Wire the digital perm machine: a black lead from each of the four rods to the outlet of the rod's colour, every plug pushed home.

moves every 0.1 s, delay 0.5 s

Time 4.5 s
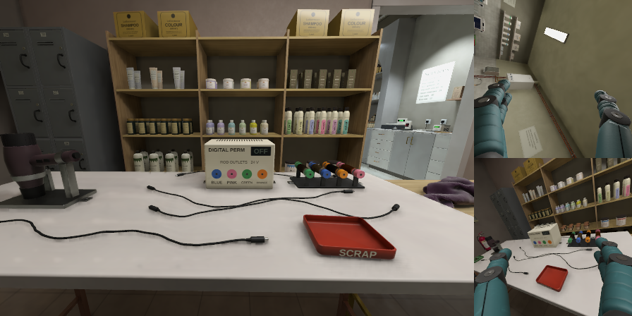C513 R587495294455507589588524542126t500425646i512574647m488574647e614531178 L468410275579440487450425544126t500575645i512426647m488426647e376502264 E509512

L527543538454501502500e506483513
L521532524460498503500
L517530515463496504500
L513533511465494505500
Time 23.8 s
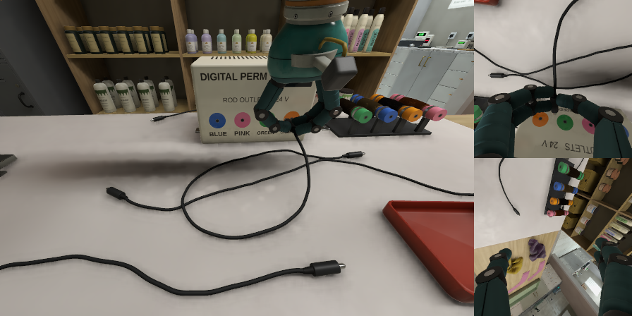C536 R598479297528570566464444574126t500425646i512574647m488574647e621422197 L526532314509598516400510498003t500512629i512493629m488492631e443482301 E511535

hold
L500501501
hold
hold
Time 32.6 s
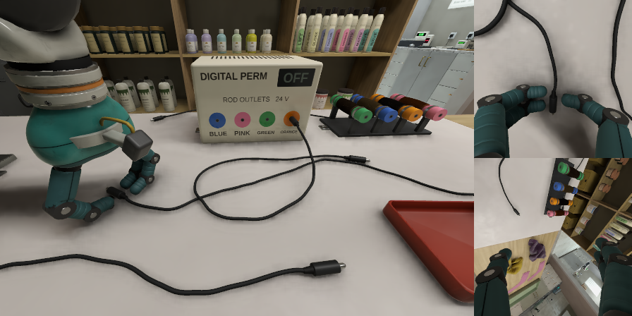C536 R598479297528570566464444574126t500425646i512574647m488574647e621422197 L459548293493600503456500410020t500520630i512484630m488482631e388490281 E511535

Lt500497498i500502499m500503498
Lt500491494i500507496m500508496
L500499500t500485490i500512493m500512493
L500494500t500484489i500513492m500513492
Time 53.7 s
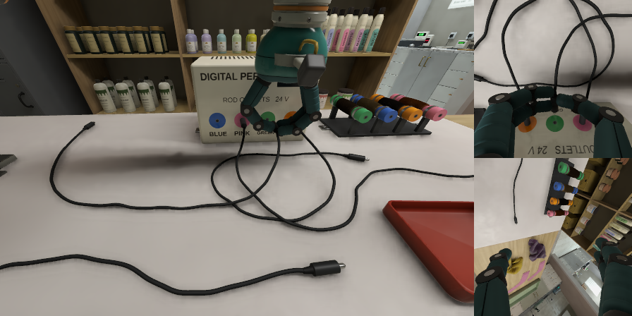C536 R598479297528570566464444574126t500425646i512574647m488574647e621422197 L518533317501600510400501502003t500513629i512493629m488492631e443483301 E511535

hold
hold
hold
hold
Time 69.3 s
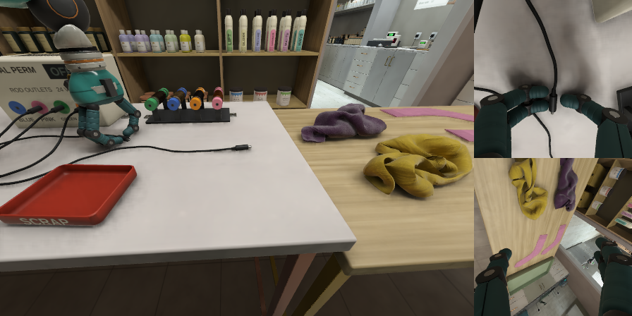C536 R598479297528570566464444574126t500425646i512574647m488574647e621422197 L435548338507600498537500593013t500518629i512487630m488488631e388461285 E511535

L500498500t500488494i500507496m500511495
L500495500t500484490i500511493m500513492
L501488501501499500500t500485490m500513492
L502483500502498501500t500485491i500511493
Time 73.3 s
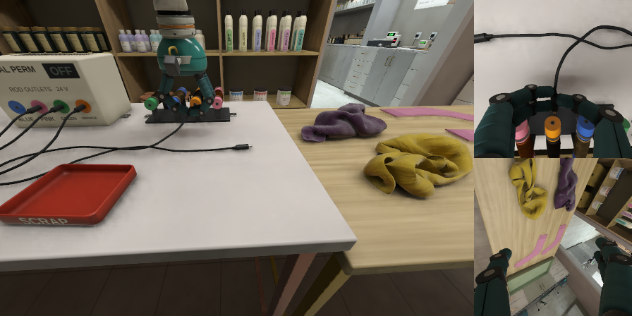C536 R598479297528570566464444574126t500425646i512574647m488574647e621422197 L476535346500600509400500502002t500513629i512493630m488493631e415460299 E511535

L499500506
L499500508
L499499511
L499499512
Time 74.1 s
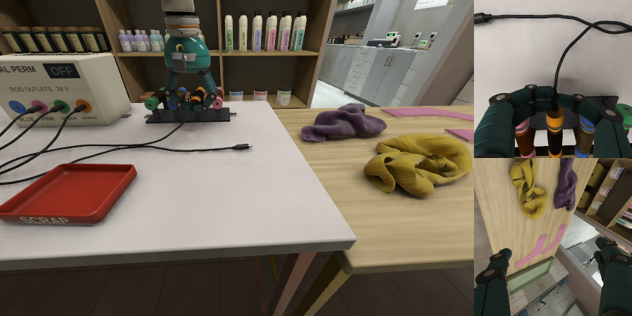C536 R598479297528569566464444574126t500425646i512574647m488574647e621422197 L476535352500600508400500502002t500513629i512493630m488493631e420460301 E511535

L500500505
L500500502
L500500499
L501500498
L501500498
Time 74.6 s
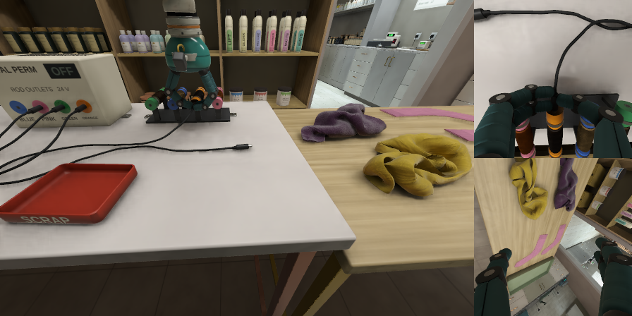C536 R598479297528569566464443574126t500425646i512574647m488574647e621422197 L476535353500600508400500502002t500513629i512493630m488493631e421461301 E511535

hold
hold
Lt500487491i500509494m500511492
Lt500499496i500496498m500498497
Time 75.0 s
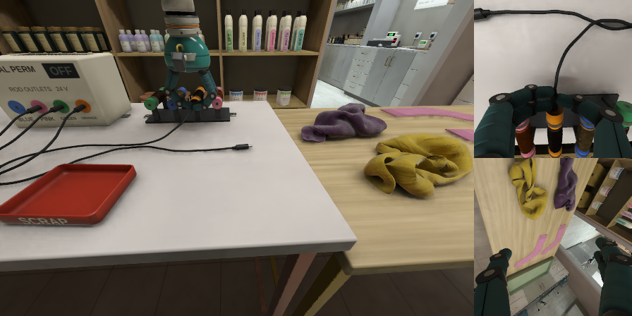C536 R598479297528570566464444574126t500425646i512574647m488574647e621422197 L476535353500600509400500502002t500513629i512494630m488493631e420460301 E511535

Lt500513500i500485500m500483499
Lt500518500i500480501m500478500
Lt500518502i500481502m500479501
Lt500510501i500487501m500489500
hold
Lt500501500
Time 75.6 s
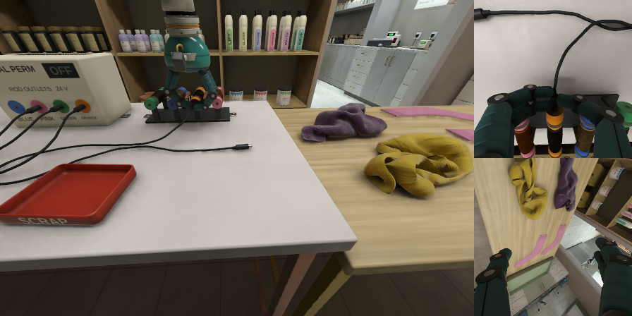C536 R598479297528570566464444574126t500425646i512574647m488574647e621422197 L476535352500600509400500502006t500514628i512491629m488491630e420460300 E511535

Li500499500
Lt500499500
L500498499
L500496497
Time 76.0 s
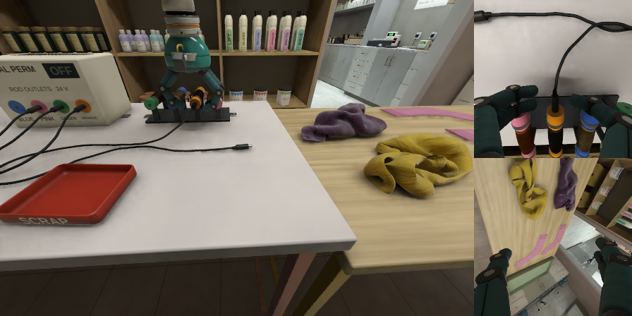C536 R598479297528570566464444574126t500425646i512574647m488574647e621422197 L476535352500600509400500502045t500532630i512471631m488470631e419460301 E511535

L500493494
L501489491501501500500
L504487487501504499500
L507488485502509499500
L510491485503514499500
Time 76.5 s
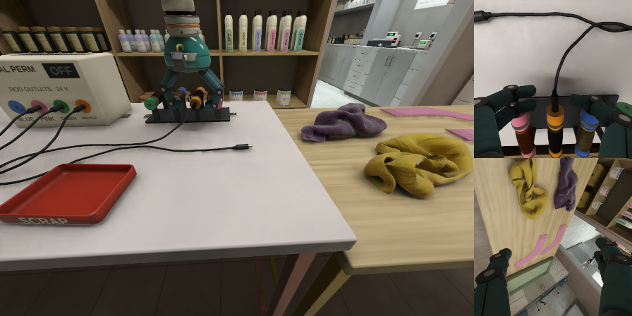C536 R598479297528570566464444574126t500425646i512574647m488574647e621422197 L476535352500600509400500502046t500532630i512469631m488469630e419460301 E511535

L515495486503520499500e498494499
L519500485503526500500e502496500
L522503484502529502500
L523504483502531503500
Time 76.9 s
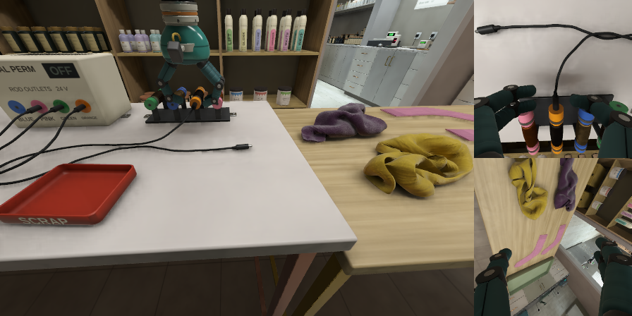C536 R598479297528570566464444574126t500425646i512574647m488574647e621422197 L477530348501600510400500504045t500532630i512469631m488469630e416457300 E511535

L523505483501531503500
L523506483501531503500
L523508483500531503500
L521509485499530503500e516503504
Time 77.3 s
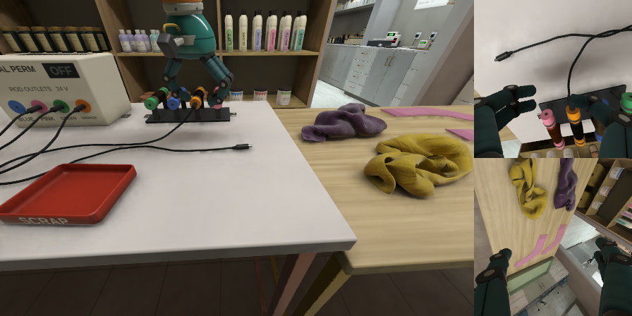C536 R598479297528570566464444574126t500425646i512574647m488574647e621422197 L483528342505599514405500533045t500532630i512469631m488469630e415455299 E511535

L518510487497529503500
L515510490496526503500
L511511493495521502500
L506511496495515501500
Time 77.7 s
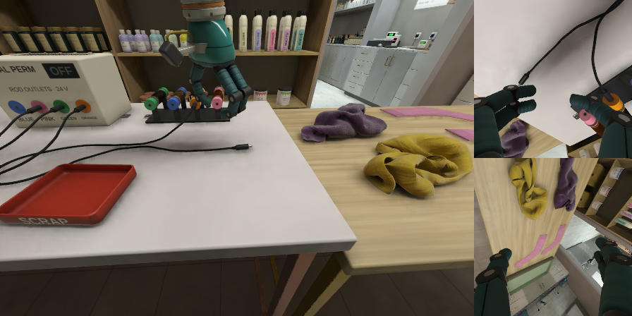C536 R598479297528570566464444574126t500425646i512574647m488574647e621422197 L493530334507599514430495572045t500532630i512469631m488469630e420457300 E511535

L502510499496508501500
L500508499497504500500
L500505500499501500500
L500503500
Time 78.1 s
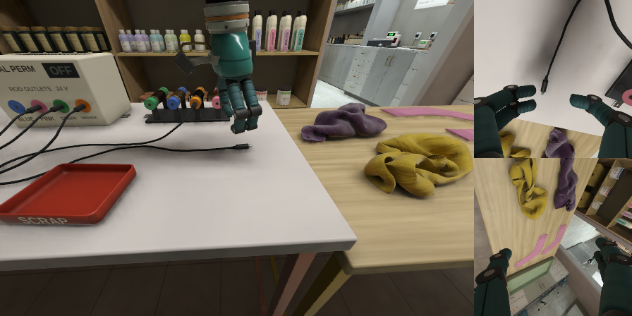C536 R598479297528570566464444574126t500425646i512574647m488574647e621422197 L501534328508599508467495594045t500532630i512469631m488469630e427459302 E511535

hold
hold
hold
L500506499t500493500i500505500m500505500
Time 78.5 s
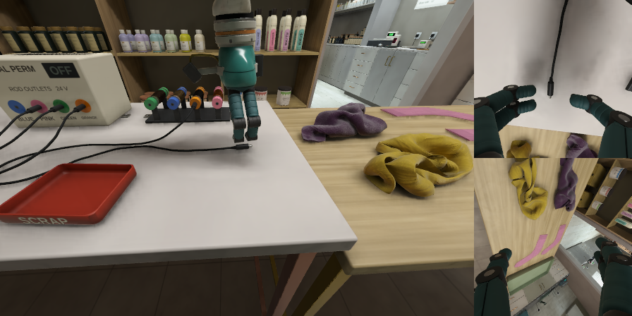C536 R598479297528570566464444574126t500425646i512574647m488574647e621422197 L503539327507600501482500598045t500532630i512469631m488469630e429463302 E511535

L499511498500501500500
L499515497i500505500m500505500
L500515498t500497500i500505500m500505500
L500514498i500505500m500505500
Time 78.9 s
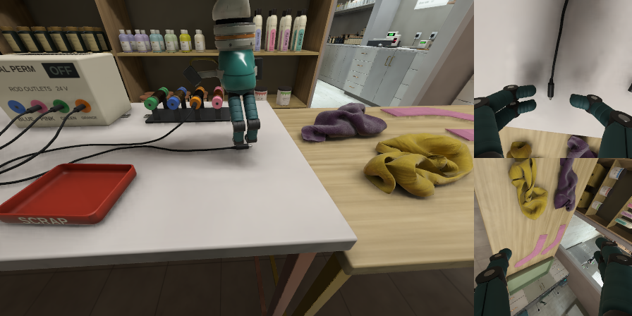C536 R598479297528570566464444574126t500425646i512574647m488574647e621422197 L503539327507600501482500598045t500532630i512469631m488469630e430463302 E511535

L500510500t500498500i500505500m500505500
L500505500t500498500i500505500m500505500
L500502500t500497500i500505500m500505500
Lt500497499i500505500m500505500
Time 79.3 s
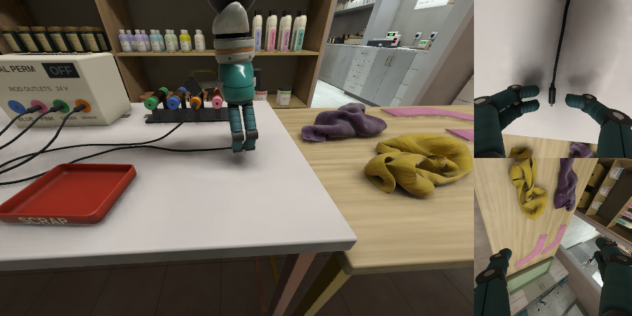C536 R598479297528570566464444574126t500425646i512574647m488574647e621422197 L503544326507600501483500598034t500525630i512474631m488474630e430465302 E511535

Lt500496499i500504500m500505500
Lt500496500i500504501m500505500
Lt500496500i500504501m500505500
Lt500496500i500504501m500505500
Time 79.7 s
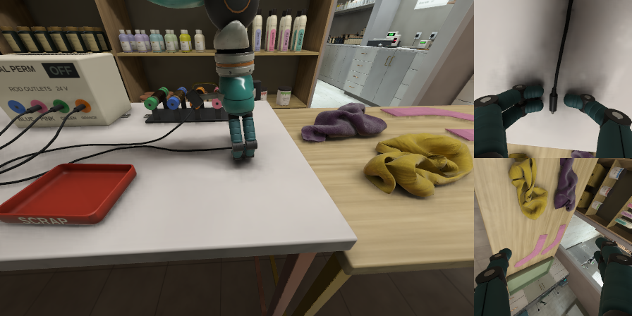C536 R598479297528570566464444574126t500425646i512574647m488574647e621422197 L503548326507600501482500598026t500523630i512480630m488480630e430468302 E511535

Lt500496500i500504500m500505500
Lt500496500i500504500m500505500
Lt500496500i500504501m500505500
Lt500501500i500504501m500499500
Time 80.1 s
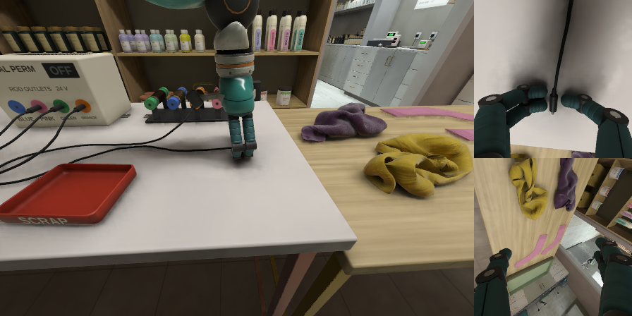C536 R598479297528570566464444574126t500425646i512574647m488574647e621422197 L503548326507600501482500598016t500519629i512485630m488486630e430468302 E511535

Lt500498499i500501500m500502499
Lt500491495i500506497m500508496
L500499501t500485491i500510494m500513493
L500495500t500484490i500511493m500514492
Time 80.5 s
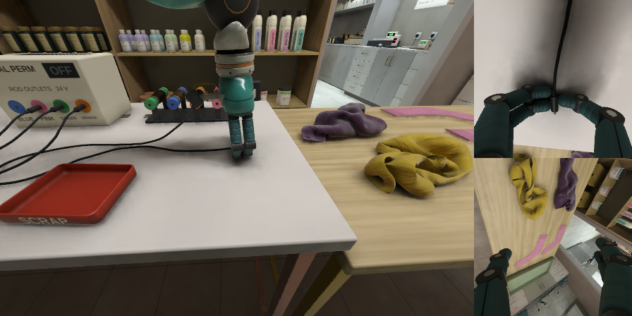C536 R598479297528570566464444574126t500425646i512574647m488574647e621422197 L503548326507600501482500598008t500515629i512490630m488490631e430468302 E511535

L500488500i500511493e499490500
L499482501500498500500i500511493
L498481503500493500500m500514492
L497485504500488500500t500485490i500512493
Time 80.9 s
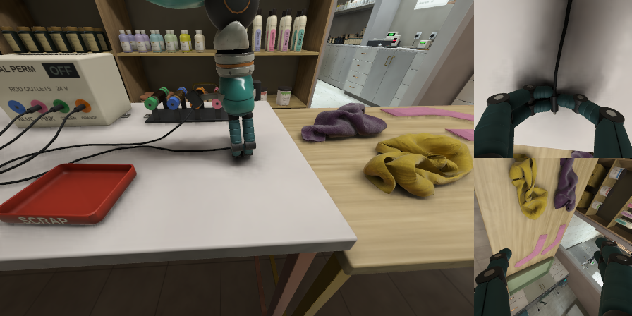C536 R598479297528570566464444574126t500425646i512574647m488574647e621422197 L503548326507600501482500598004t500513629i512492630m488492631e430468303 E511535

L495488506500482501500
L492491508500477501500
L491493510500472500500
L490494510501469500500e497492499
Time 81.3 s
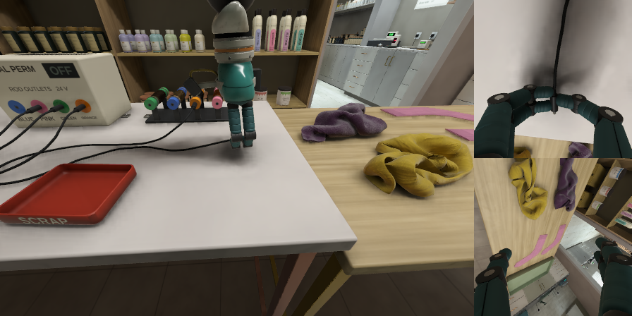C536 R598479297528570566464444574126t500425646i512574647m488574647e621422197 L502542326507600501480500598003t500512629i512492630m488492631e430465302 E511535

L490494510501468501500
L490493511501468501500
L490494511501468500500
L490494511502468499500
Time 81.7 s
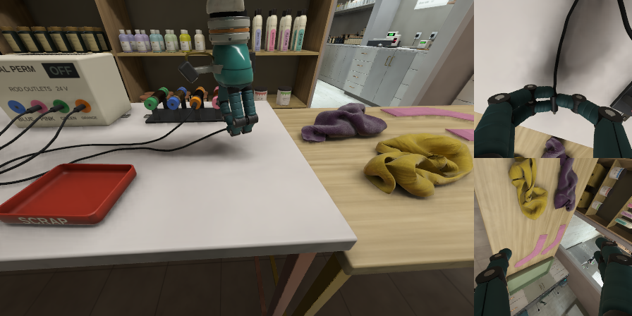C536 R598479297528570566464444574126t500425646i512574647m488574647e621422197 L500537329505600503452500588003t500512629i512493630m488492631e428462302 E511535

L491495510502470499500e498494499
L492497510502472500500e500494500
L495500511502476500500e502498501
L496504511501482500500e503503501
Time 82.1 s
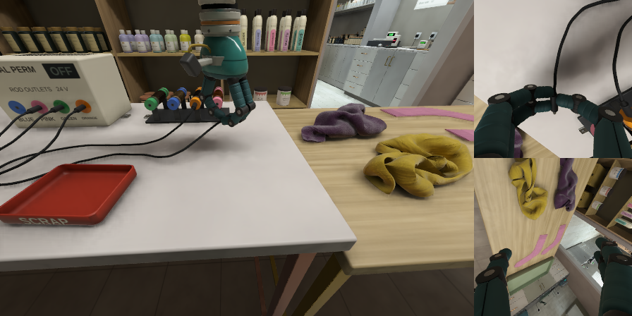C536 R598479297528570566464444574126t500425646i512574647m488574647e621422197 L496535333503600505421499561003t500512629i512493630m488492631e427459302 E511535

L498503511501489499500e504502500
L499504509501494500500e504503500
L499505506
L500503504
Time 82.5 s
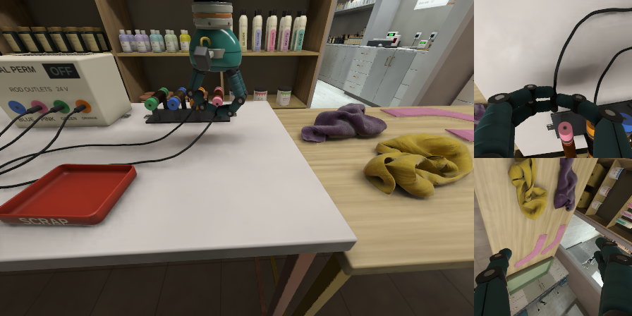C536 R598479297528570566464444574126t500425646i512574647m488574647e621422197 L492533338501600508401499515003t500512629i512493630m488492631e425457301 E511535

hold
hold
hold
hold
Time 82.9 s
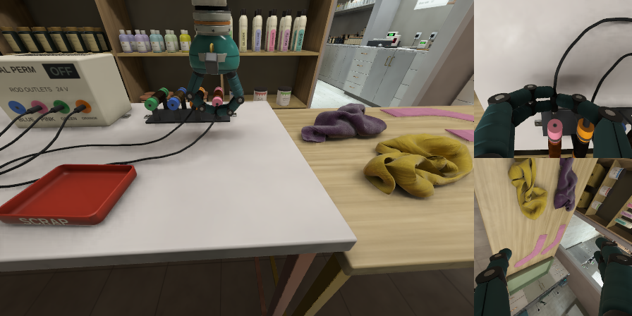C536 R598479297528570566464444574126t500425646i512574647m488574647e621422197 L491535343500600509400500500003t500512629i512493630m488492631e427458302 E511535

L499500504498500499500
L499500508497500499500
L499500510496500500500
L499500510496501500500
L499500510497501500500
L499500509498500500500
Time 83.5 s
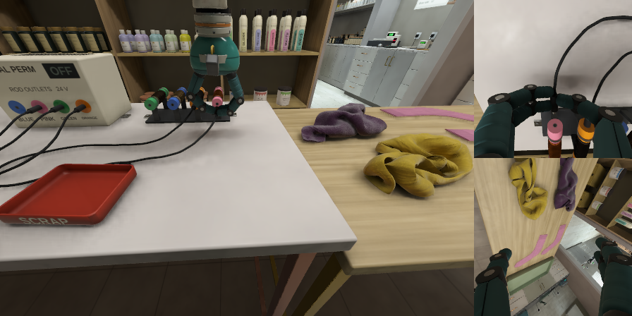C536 R598479297528570566464444574126t500425646i512574647m488574647e621422197 L491535343499600509400499500003t500512629i512493630m488492631e428459302 E511535

L499500507
L499500506
L500500506
L500500507
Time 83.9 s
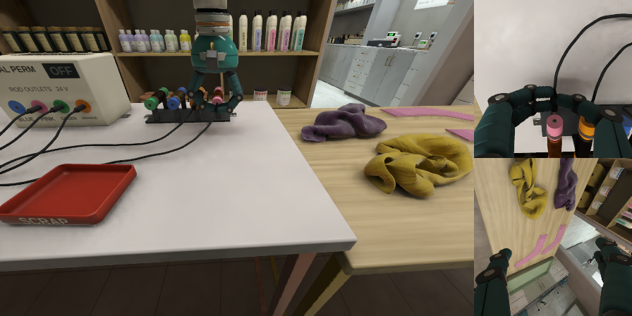C536 R598479297528570566464444574126t500425646i512574647m488574647e621422197 L490535347500600505400500500003t500512629i512493630m488492631e430461302 E511535

L500500508
L499500510
L498500511
L499500510
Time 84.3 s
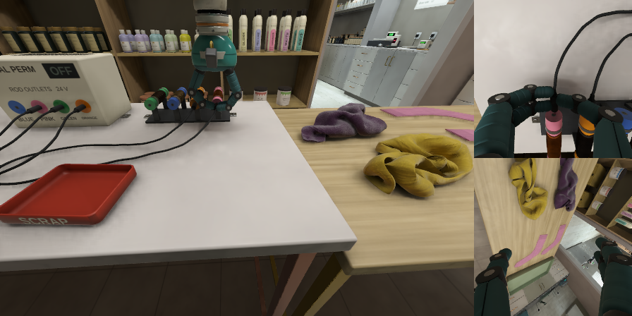C536 R598479297528570566464444574126t500425646i512574647m488574647e621422197 L490535350500600502400500501003t500512629i512493630m488492631e433462303 E511535

hold
hold
hold
L499499505
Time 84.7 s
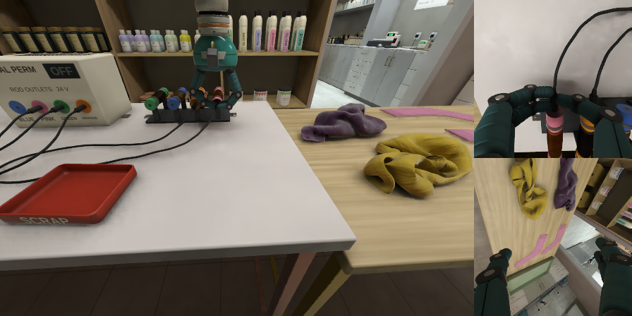C536 R598479297528569566464444574126t500425646i512574647m488574647e621422197 L490535353500600502400500501003t500512629i512493630m488492631e435463303 E511535

L499499502
L499500499
L500500498
L500500498
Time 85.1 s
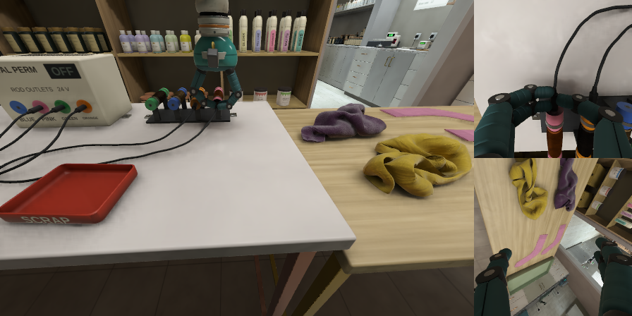C536 R598479297528569566464444574126t500425646i512574647m488574647e621422197 L490535354500600501400500501003t500512629i512493629m488492631e436464303 E511535

hold
hold
E509500
E533500
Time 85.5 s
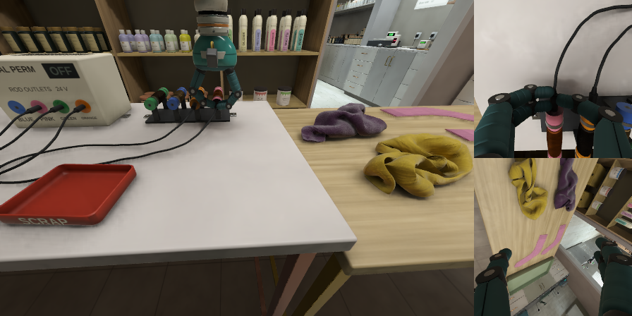C536 R598479297528570566464444574126t500425646i512574647m488574647e621422197 L490535353500600502400500501003t500512629i512493630m488492631e434463303 E511535

E566500
E593500
E604500
E593500
E564500
hold
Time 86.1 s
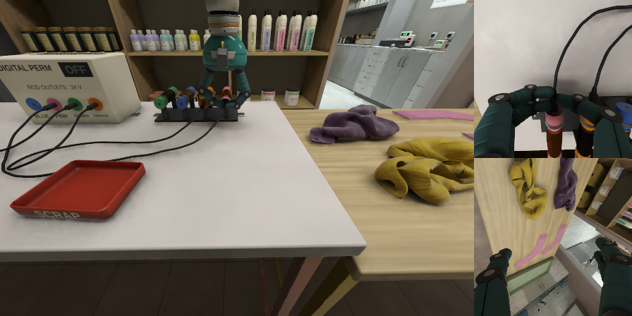C536 R603479290532570564469444577126t500425646i512574647m488574647e618422188 L499535353501600502400500508003t500512629i512493630m488492631e440463307 E515535

hold
hold
hold
hold
